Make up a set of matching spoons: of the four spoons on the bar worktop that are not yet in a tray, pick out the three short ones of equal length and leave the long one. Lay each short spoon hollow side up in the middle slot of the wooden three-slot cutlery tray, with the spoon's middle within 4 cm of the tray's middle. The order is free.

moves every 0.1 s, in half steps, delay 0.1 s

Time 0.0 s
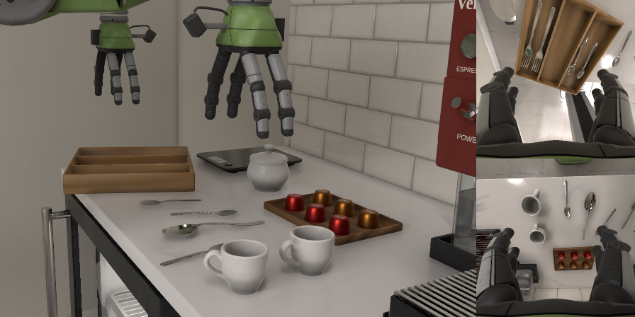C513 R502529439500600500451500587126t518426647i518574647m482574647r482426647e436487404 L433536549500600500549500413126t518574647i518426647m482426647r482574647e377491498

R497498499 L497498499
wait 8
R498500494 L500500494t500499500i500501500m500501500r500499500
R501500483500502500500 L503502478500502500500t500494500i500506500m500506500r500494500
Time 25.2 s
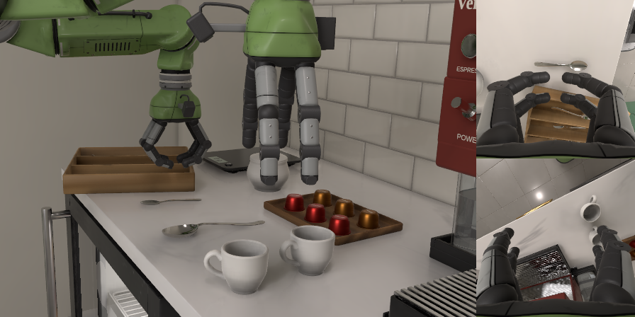C513 R509529388500600500489500599126t518426647i518574647m482574647r482426647e435489382 L470565507499600500407499462016t518516631i518484631m482484630r482516630e396496483

L496498499
L496498499
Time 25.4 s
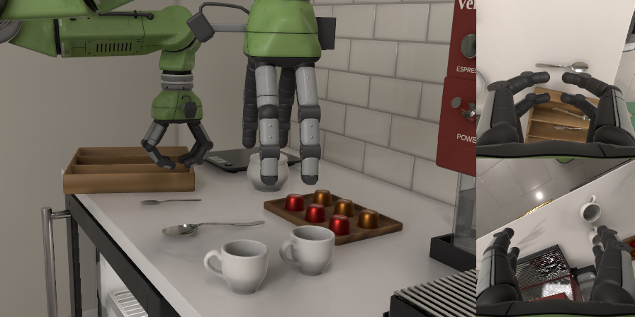C513 R509529388500600500489500599126t518426647i518574647m482574647r482426647e435489382 L470565507500600500407500462016t518516631i518484631m482484630r482516630e397496483

hold
hold
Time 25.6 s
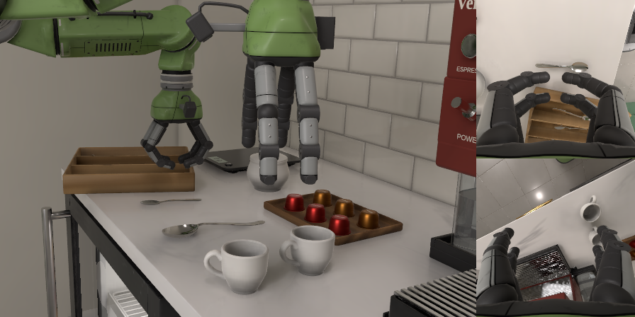C513 R509529388500600500489500599126t518426647i518574647m482574647r482426647e435489382 L470565507500600500407500462016t518516631i518484631m482484630r482516630e396496483

L497500503
L495498504
hold
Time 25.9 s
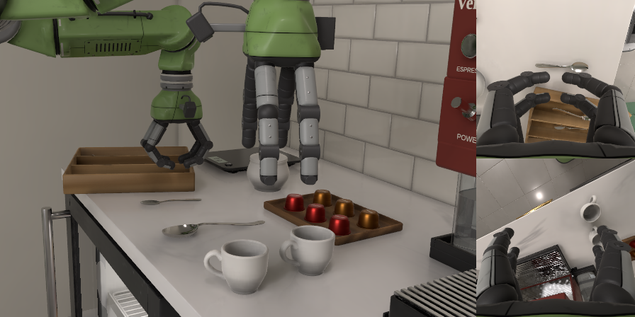C513 R509529388500600500489500599126t518426647i518574647m482574647r482426647e435489382 L470565507500600500407500462016t518516631i518484631m482484630r482516630e397496483

L496498499
hold
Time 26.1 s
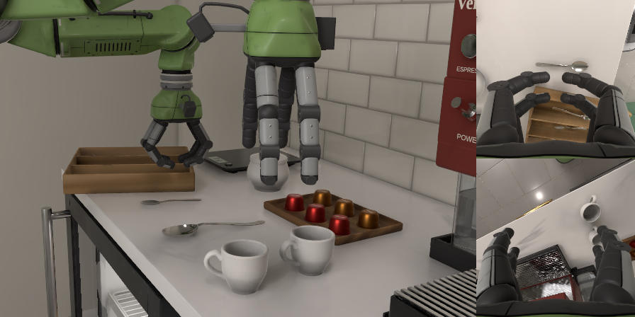C513 R509529388500600500489500599126t518426647i518574647m482574647r482426647e435489382 L470565508500600500407500462016t518516631i518484631m482484630r482516630e396496483

L497502499
Re504498501 L500516494e506516498
L503536489
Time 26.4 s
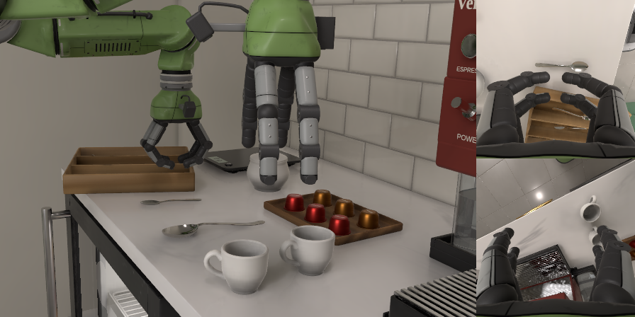C513 R509529388500600500489500599126t518426647i518574647m482574647r482426647e435489382 L470565507500600500407500462016t518516631i518484631m482484630r482516630e396496483

L502554487500502500500
L505560488
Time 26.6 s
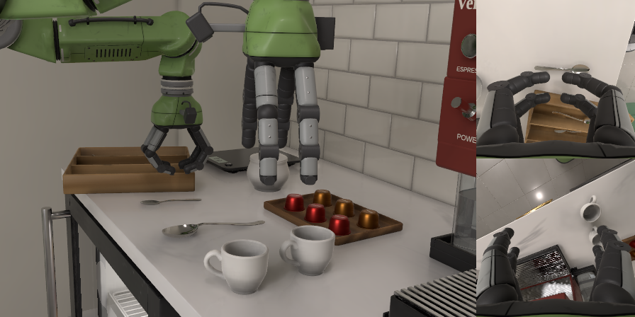C513 R509529388500600500489500599126t518426647i518574647m482574647r482426647e435489382 L470569506500600500407499462016t518516631i518484631m482484630r482516630e397499482

L501556491
L499544496
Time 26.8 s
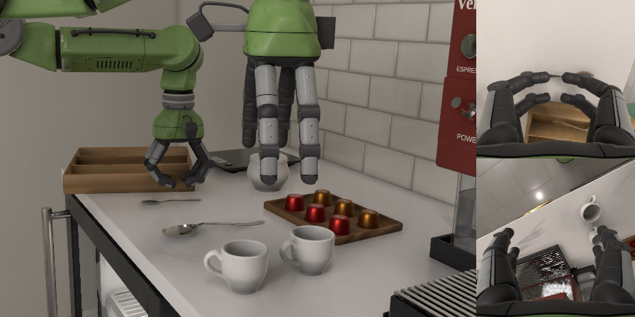C513 R509529388500600500489500599126t518426647i518574647m482574647r482426647e435489382 L471575505499600500407499463016t518516631i518484631m482484630r482516630e398501482

L497526499
L496516499
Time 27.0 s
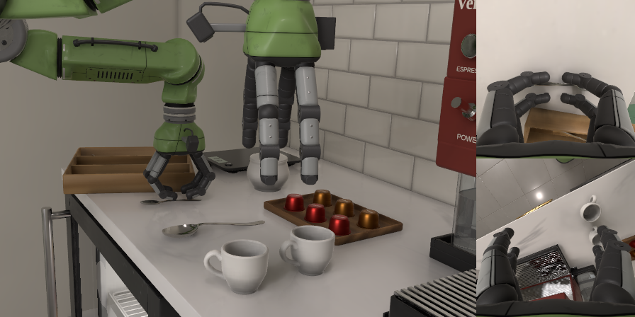C513 R509529388500600500489500599126t518426647i518574647m482574647r482426647e435489382 L471580504499600500407499463016t518516631i518484631m482484630r482516630e399503482

L499506496
L499502492
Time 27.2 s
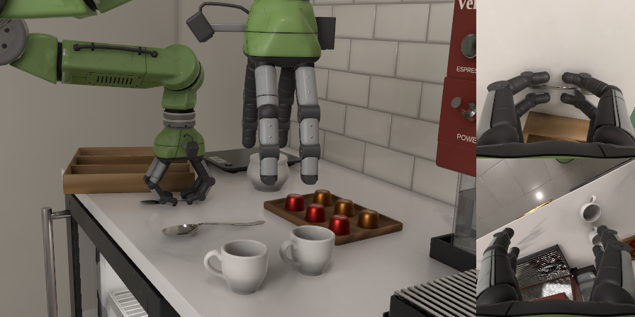C513 R509529388500600500489500599126t518426647i518574647m482574647r482426647e435489382 L471582504500600500407500463016t518516631i518484631m482484630r482516630e399504482

L501500485
L503500482
